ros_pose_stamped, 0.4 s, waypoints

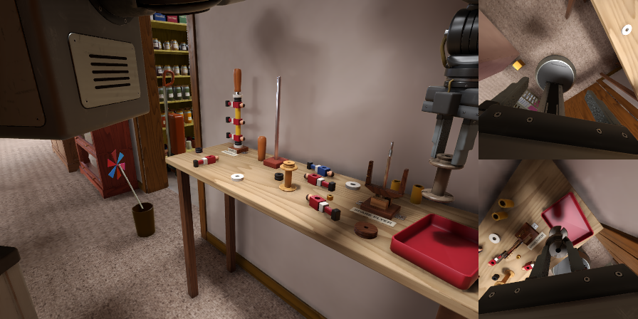R 259 -688 930, 0 0 -100, -94 -35 0, 31. L 314 38 1068, 0 0 -100, 0 -100 0, 110. Camera -251 -378 1081, 93 15 -33, 16 -99 -1
right_pose: {position: {x: 0.2585, y: -0.6884, z: 0.9296}, orientation: {x: -0.820, y: 0.572, z: 0.000, w: 0.000}}
right_gripper: {position: 0.0310}
left_pose: {position: {x: 0.3142, y: 0.0383, z: 1.0677}, orientation: {x: 1.000, y: 0.000, z: 0.000, w: 0.000}}
left_gripper: {position: 0.1100}

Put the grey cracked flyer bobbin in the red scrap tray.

right_pose: {position: {x: 0.2316, y: -0.6987, z: 0.8456}, orientation: {x: -0.821, y: 0.572, z: 0.001, w: 0.000}}
right_gripper: {position: 0.0211}
left_pose: {position: {x: 0.3148, y: 0.0377, z: 1.0669}, orientation: {x: 1.000, y: 0.000, z: 0.000, w: 0.000}}
